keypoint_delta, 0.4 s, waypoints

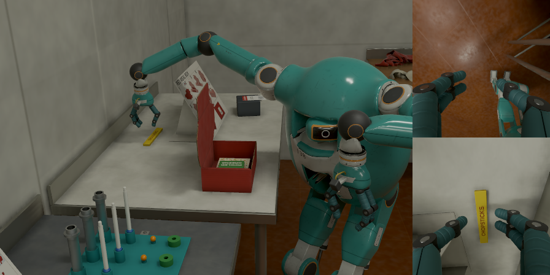R -283 651 1939, 2 98 20, -98 -2 21, 45, tips 0 -32 145, 12 30 146, -12 30 147. L 314 607 1025, 1 100 1, -67 0 74, 49, tips 0 34 145, 12 -33 146, -12 -32 147. Base. Camera 1548, -2 35 94, 100 5 0

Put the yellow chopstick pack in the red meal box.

R497548512511498500502502499t500499500i500502500m500502500 L500500500496500503502500497t500500500i500500500m500500500
